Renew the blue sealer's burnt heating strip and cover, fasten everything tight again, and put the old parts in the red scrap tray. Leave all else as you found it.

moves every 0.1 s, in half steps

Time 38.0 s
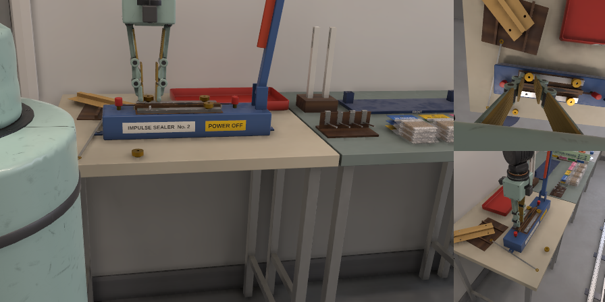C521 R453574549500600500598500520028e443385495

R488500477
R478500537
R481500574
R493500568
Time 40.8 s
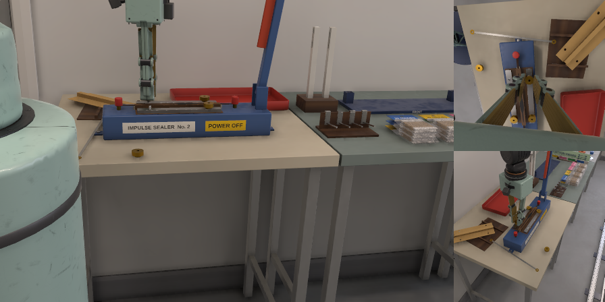C521 R452573551500600500499500600023e442385495

hold
hold
hold
hold
R503488487500510500500
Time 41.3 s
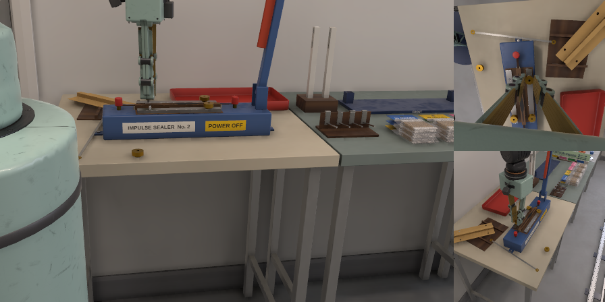C521 R452573551500600500500500600023e442385495

R510478471500524500500
R520480441500546500500
R527492420500566500500
R532502406498578501500
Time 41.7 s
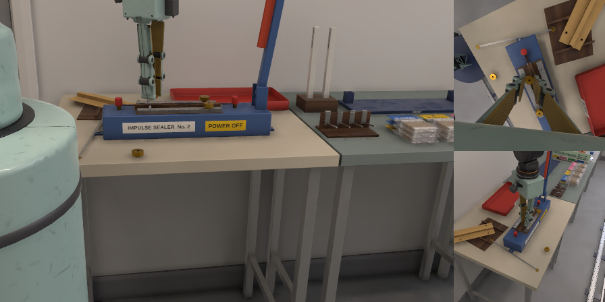C521 R457570537500600501538499592023e445379488

R534508401498580501500
R533524404496578500500
R530536407496576500500
R528550412496572500500
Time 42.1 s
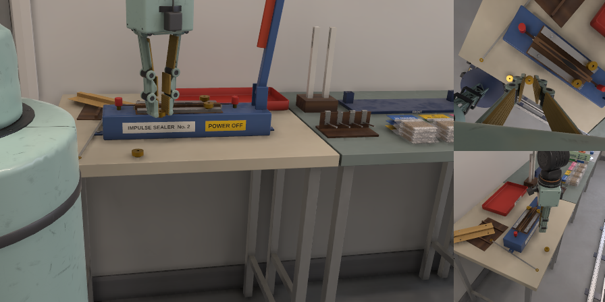C521 R464575517499600501583500556023e453377484

R527558420496564500500
R517566445497546499500
R507568470497524499500
R502554490497508499500
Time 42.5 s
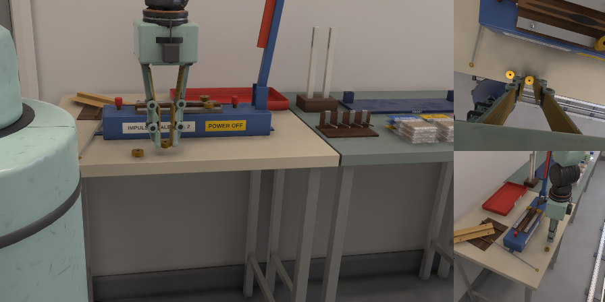C521 R467589507500600500595500530023e462386491

R501532497500502500513
R501512497
R500504500500500500500
hold
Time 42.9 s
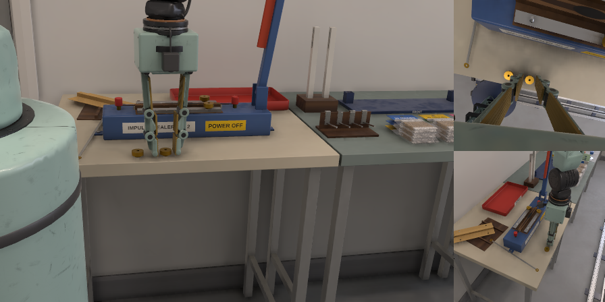C521 R468592507500600500596500530036e463390494

hold
hold
R500478500500512500500
R502456504500526500506
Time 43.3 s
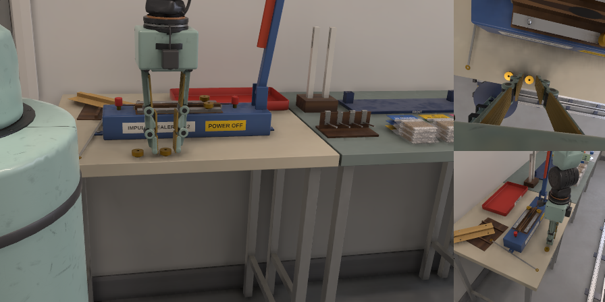C521 R467591507500600500596500526036e463389493

R516438523500544500500
R532438551500560500500
R545440569498570501500
R550444578498574501500
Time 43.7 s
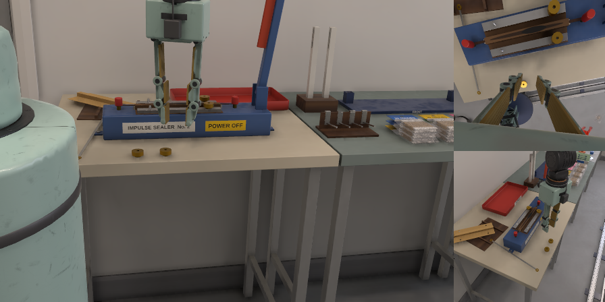C521 R473577516500600500599500486042e462380484

R553454585500576500500
R555462589501576497500
R553470585501574497500
R550478578502568499500
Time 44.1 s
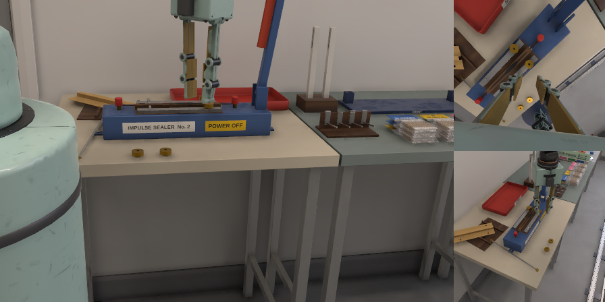C521 R484569534499600499576500436042e464380483

R537486557504552498500
R522492536504532498500
R509496518504514498500
hold
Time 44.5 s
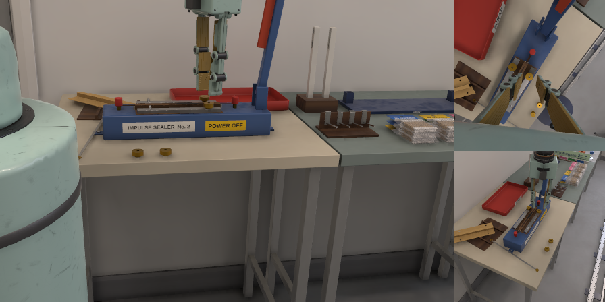C521 R489566543499600499556500417042e466382485

hold
hold
hold
hold
hold
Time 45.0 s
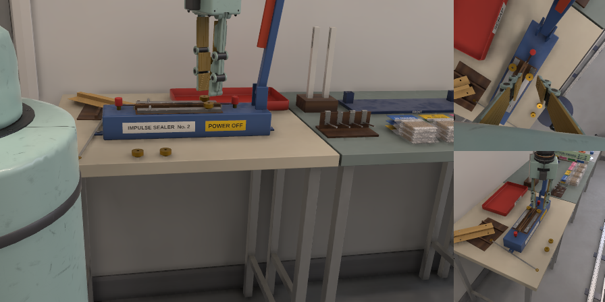C521 R489566543500600500556500417042e466382485

R500518500
R500536500
R500544500
R499534498500500500470
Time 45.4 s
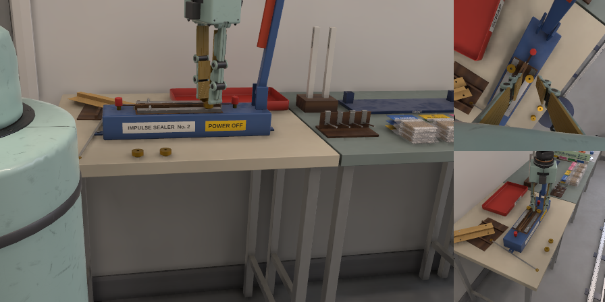C521 R489572543500600500556500417042e467385488

R500518500
hold
hold
hold
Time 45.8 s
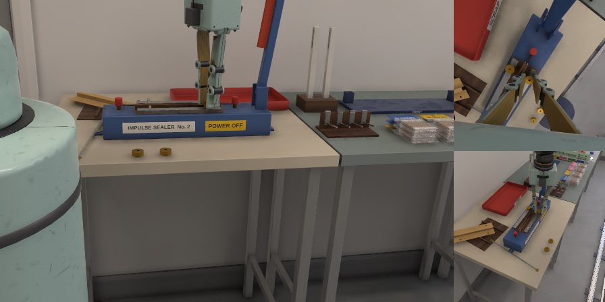C521 R489575543500600500556500417023e468387489

hold
hold
hold
R500500500500468500500
R500500500500434500500
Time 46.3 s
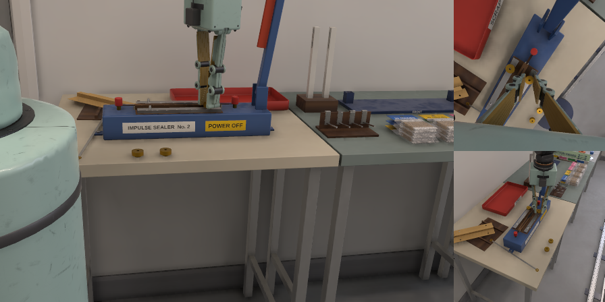C521 R489575543500600500563500422023e468387489

R500500500500420500500
R500500500500422500500
R500500500500422500500
R500500500500422500500
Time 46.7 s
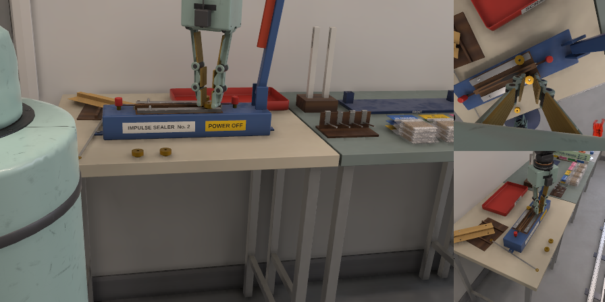C521 R489575542500600500593500464023e468387489

R500500500500422500500
R500500500500426500510
R500500500500454500504
R500500500500484500500
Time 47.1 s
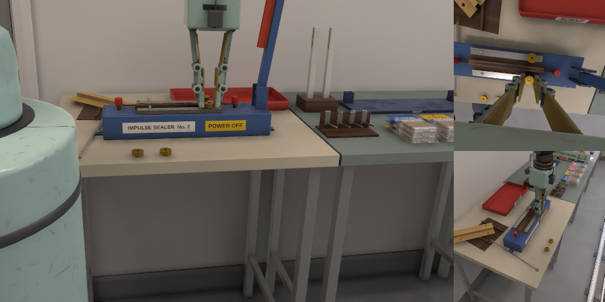C521 R489575543500600500598500518025e467387490

R504500500
R508500498
R510500479
R510500462
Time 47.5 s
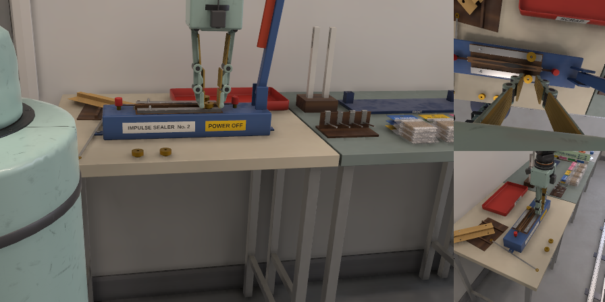C521 R491575541500600499598500520033e469387489

R497498468
R487498491
R477498540
R482500576
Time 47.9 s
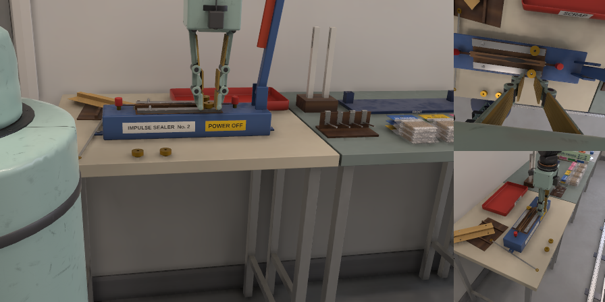C521 R490574538500600500598500520029e468386488

R493500566
R509500522
R522500463
R519500426
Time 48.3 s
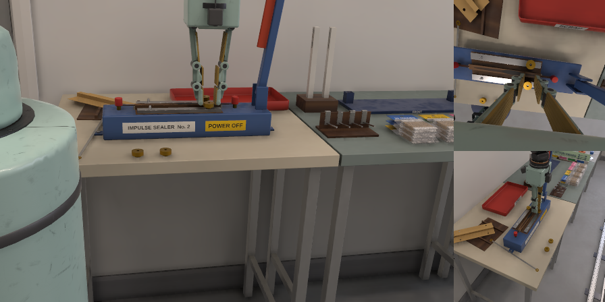C521 R489574545500600499598500520028e467388491

R507500434
R489500478
R479500539
R481498574
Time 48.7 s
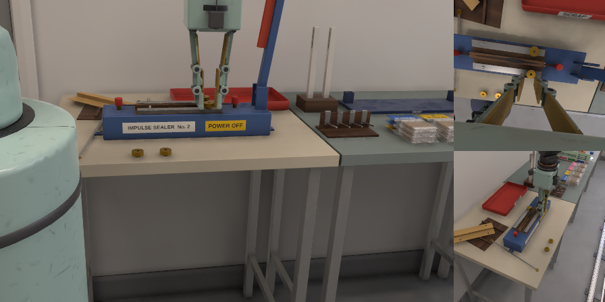C521 R490574538500600501598500520028e468386488

R492500564
R511500522
R522500463
R518500424
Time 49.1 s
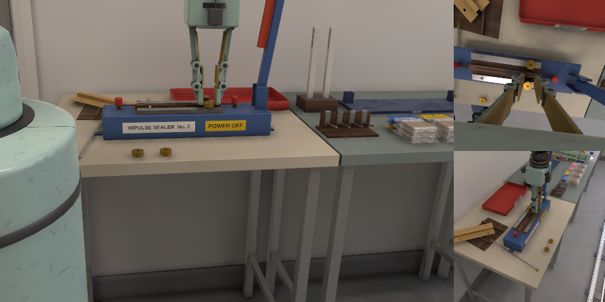C521 R489574545500600499598500520027e467388491

R507500434
R491500478
R478500537
R481500574
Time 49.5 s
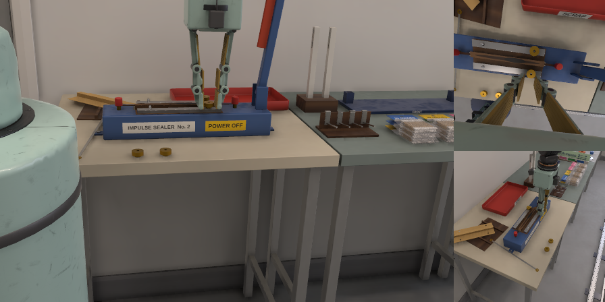C521 R490574540500600501598500520028e468386488

R493500566
R509500522
R522500463
R519500426
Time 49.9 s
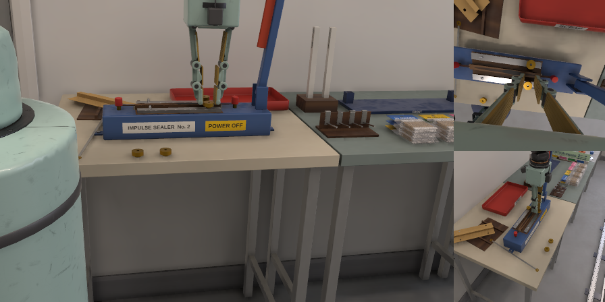C521 R489574545500600499598500520027e467388490

R507500434
R490500476
R478500537
R482498576
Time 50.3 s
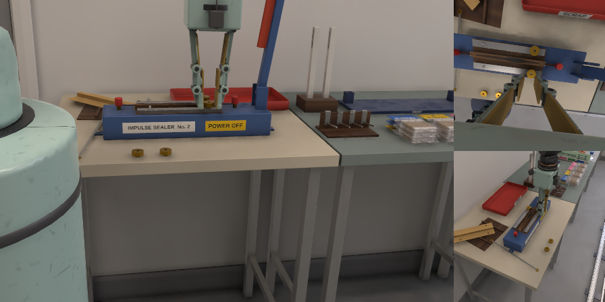C521 R490574539500600501598500520028e468386488

R493500566
R509500522
R520500468
R517500436
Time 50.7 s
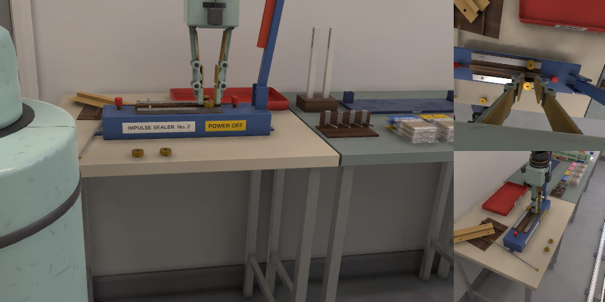C521 R489574546500600499598501520027e467388491

R505500442
R490500476
R486500512
R492498529
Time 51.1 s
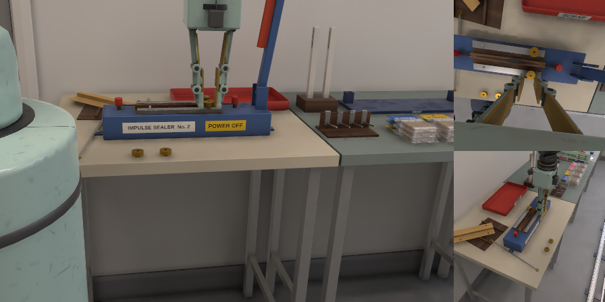C521 R490574539500600501598500520028e468385488

R496500524
R503500510500500500485
hold
hold
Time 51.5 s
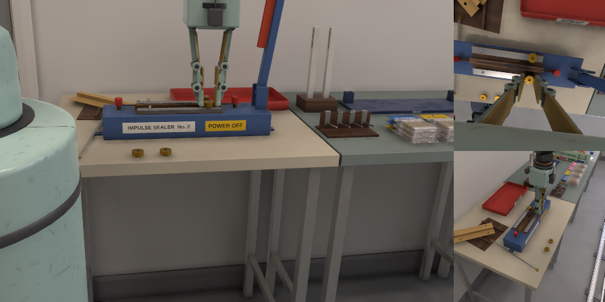C521 R489574543500600500598500520026e467386489

R500500500500498500500
R500500500500494500500
R500500500500466500500
R500500500500434500500
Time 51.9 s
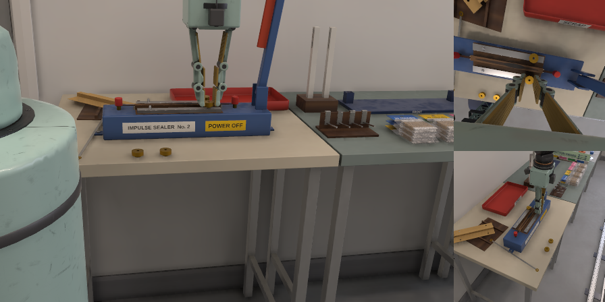C521 R489574542500600500597500525023e467386489

R500500500500418500500
R500500500500418500500
R500500500500418500500
R500500500500416500500
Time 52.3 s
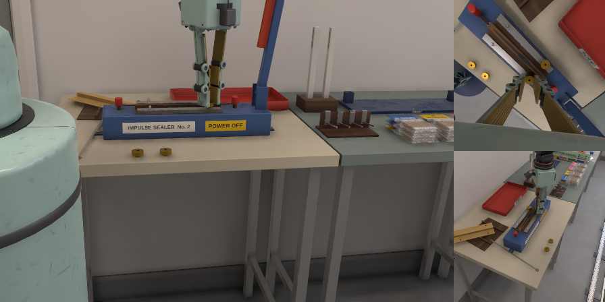C521 R489574542500600500567500575023e467386489

R500500500500416500500
R500500500500418500500
R500498500500428500500
R500496500500458500500
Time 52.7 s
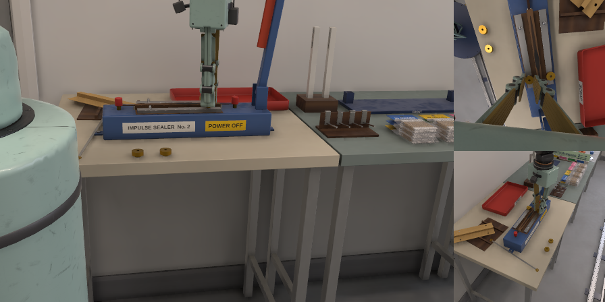C521 R489574542500600500505500600023e467386489

R500494500
hold
R500498500
hold
hold
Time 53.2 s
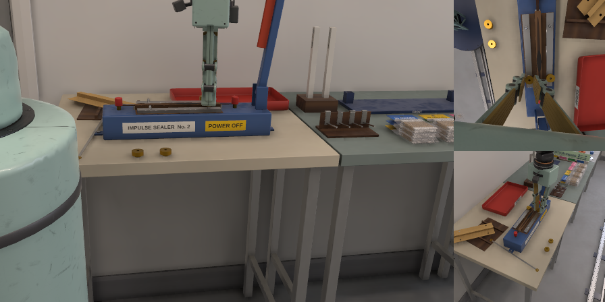C521 R489573542500600500500500600023e467386488

R506486490500514500500
R513478476500532500500
R523484451498556501500
R532504435498574501500
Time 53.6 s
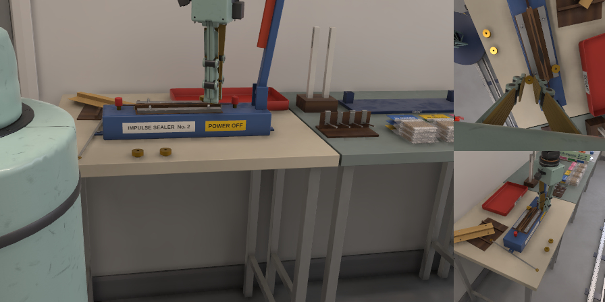C521 R493570536500600500530500595023e469382484

R539524425498584501500
R539536421498588501500
R537550421497588499500
R536556429497584499500
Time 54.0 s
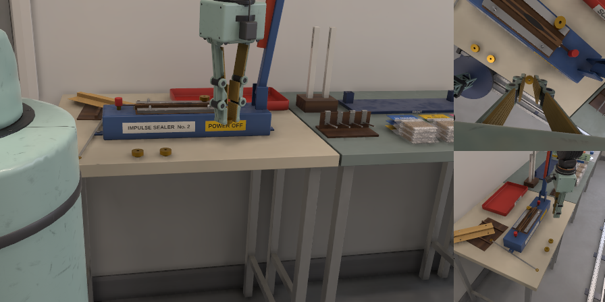C521 R501577521499600501577500564023e479384481

R524562450497568499500
R512564474497550499500
R503550492496526497500
R499532498498508496513
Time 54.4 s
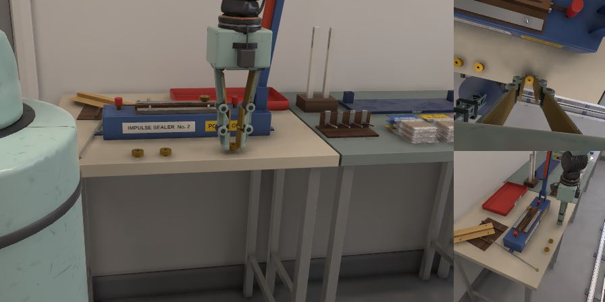C521 R504591514499600499596501530023e487392485

R500514500
hold
R500500500
hold
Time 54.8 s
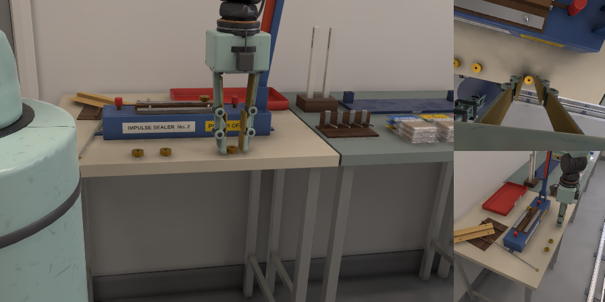C521 R504592514500600500596500530036e487394486

hold
hold
R500482500
R499462503500504500506
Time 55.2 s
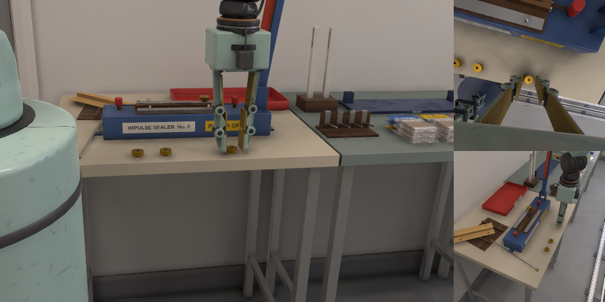C521 R504590514500600500596500529036e486393486

R492440520500518500500
R485434541500534500500
R477436563500550500500
R472444574499560503500
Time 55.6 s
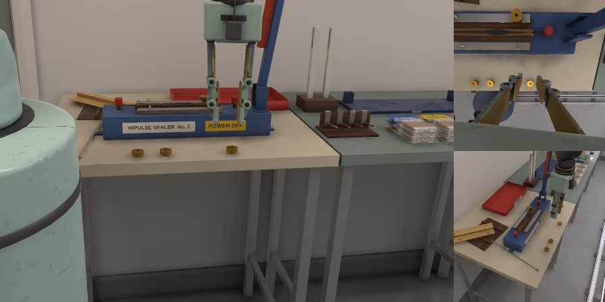C521 R500576524501600500600499501042e478384481

R467456583499566503500
R466466584500570500500
R465476587500570500500
R465482587503570501500
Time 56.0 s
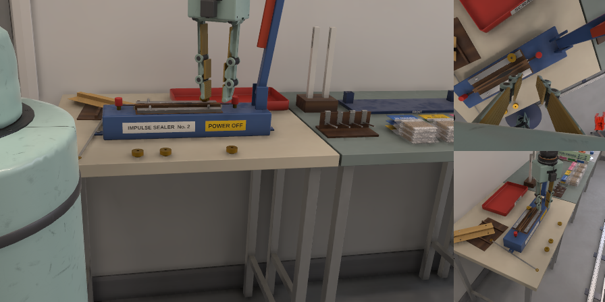C521 R493569542501600499588499452042e469383485

R467486583503568501500
R469486578503564501500
R476490561503550501500
R484494539503532501500
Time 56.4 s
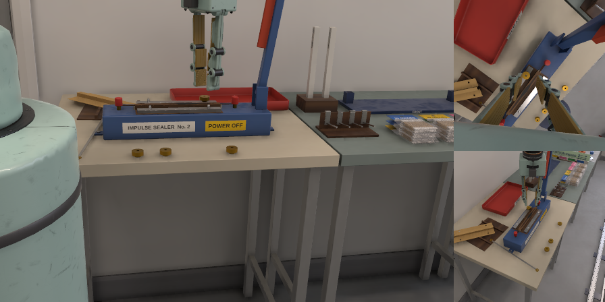C521 R487566556500600498560498420042e463387491

R492498520504516500500
R497500508503506501500
R500500500
hold
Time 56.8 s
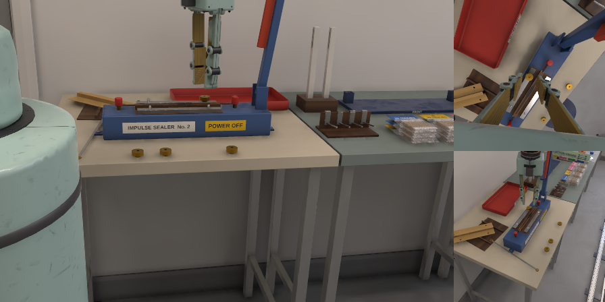C521 R486566558500600499556499417042e462387492

hold
hold
hold
R500520500
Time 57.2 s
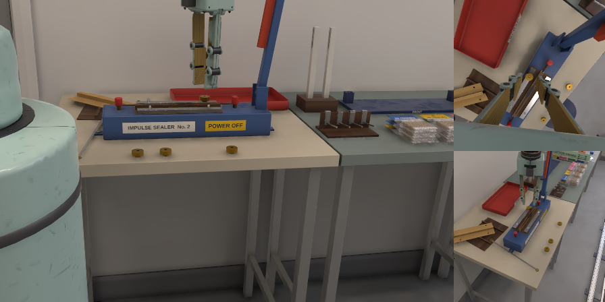C521 R486566558500600500556500417042e462387492

R500538500
R500544500
R500532500502500499470
R500516500
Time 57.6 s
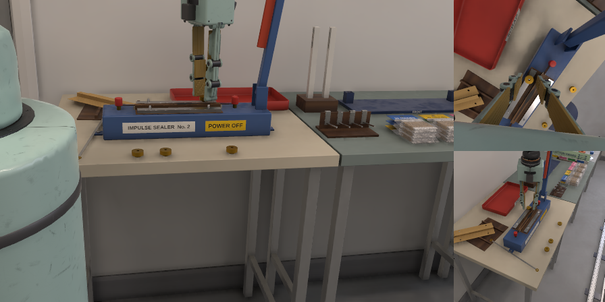C521 R486574558500600500556500417042e464392495

hold
hold
hold
hold
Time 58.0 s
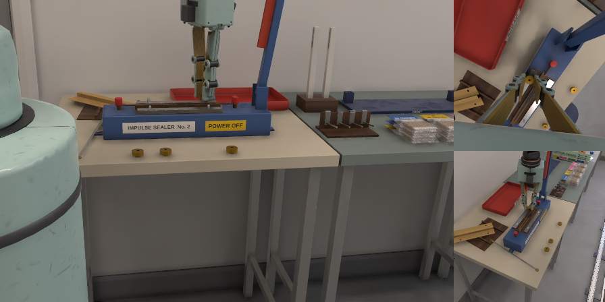C521 R486574558500600500556500417023e464392496

hold
hold
R500500500500468500500
R500500500500434500500
R500500500500420500500
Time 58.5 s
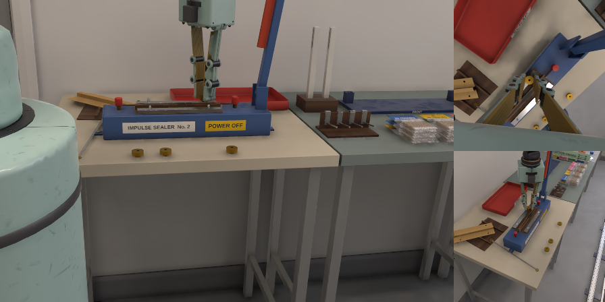C521 R486574558500600500568500427023e464392496

R500500500500420500500
R500500500500422500500
R500500500500422500500
R500500500500422500500
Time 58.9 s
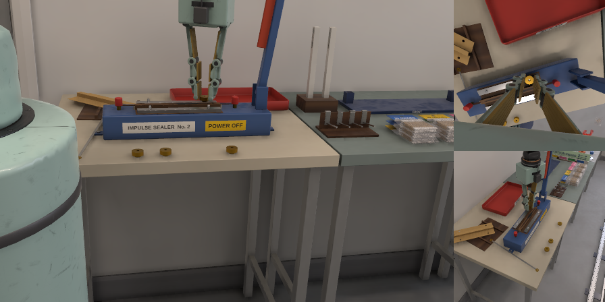C521 R486574558500600500599500485023e464392495

R500500500500426500510
R500500500500454500504
R500500500500482500500
R504500500500498500500
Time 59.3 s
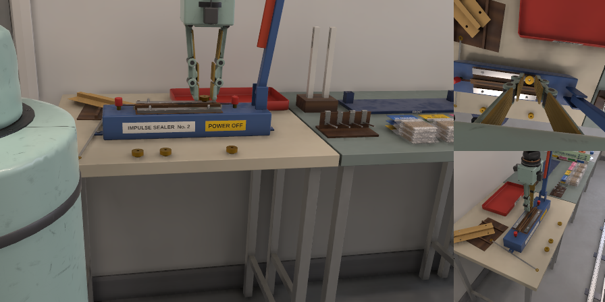C521 R486574558500600500598500521027e464392495

R508500498
R510500479
R513500462
R501500466
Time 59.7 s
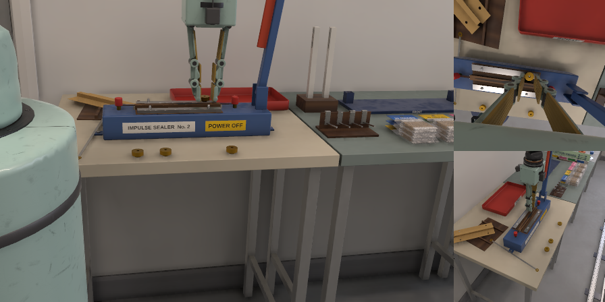C521 R487574554500600500598500521028e465391494

R488500490
R479500539
R482500576
R493500566
